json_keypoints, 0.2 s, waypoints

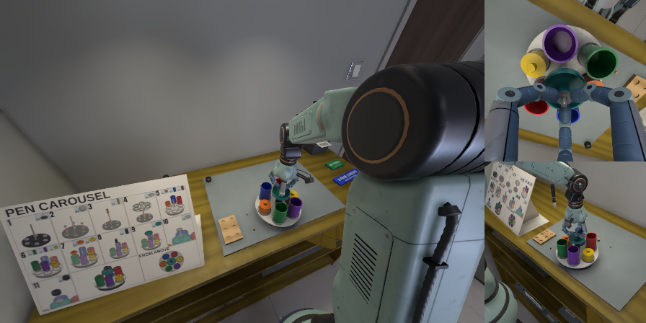R 399 -136 151, 0 0 -100, 11 99 0, 18, tips 0 -18 132, 14 8 132, -14 8 133. Base. Camera 51 177 649, 72 -30 -62, -38 -93 0
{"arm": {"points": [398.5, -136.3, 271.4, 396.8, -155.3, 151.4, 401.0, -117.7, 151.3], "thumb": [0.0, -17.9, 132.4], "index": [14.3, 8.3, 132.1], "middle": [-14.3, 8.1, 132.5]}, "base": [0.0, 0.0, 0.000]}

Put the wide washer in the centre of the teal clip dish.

{"arm": {"points": [398.5, -136.4, 271.1, 397.7, -148.0, 151.1, 400.2, -125.1, 151.1], "thumb": [0.0, -17.9, 131.3], "index": [13.3, 8.3, 132.1], "middle": [-13.3, 8.1, 132.5]}, "base": [-0.1, 0.1, 0.000]}
